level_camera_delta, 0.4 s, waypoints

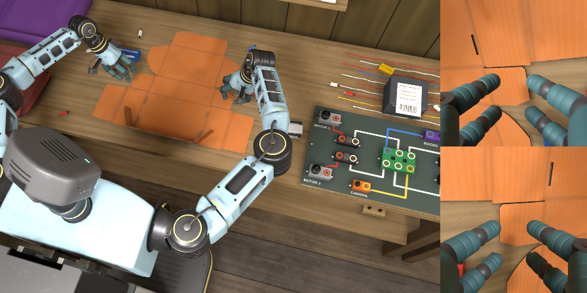R -2 1123 687, -36 93 9, -90 -37 22, 24, tips 19 -19 131, 19 20 131, -19 21 131, -19 -20 131. L -369 1116 775, 36 93 -12, -82 37 43, 24, tips 18 20 131, 19 -20 131, -19 -20 132, -19 20 131. Base. Camera 1181, -4 91 40, 100 4 0

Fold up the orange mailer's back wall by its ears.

R501500502500503500501t500500500i500500500m500500500r500500500 L502507510494478502501t500500500i500499500m500500500r500500500 B500500500
